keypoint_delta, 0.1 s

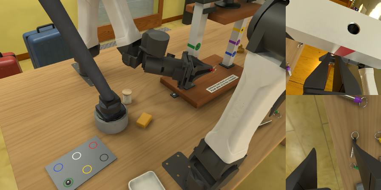R 367 357 340, -9 100 -2, -61 -4 79, 75. L 212 329 538, 99 11 -12, 13 -99 11, 12. Camera 465, 2 64 77, 100 -3 0

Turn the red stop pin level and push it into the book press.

R500500500 L497500503500505502501496503
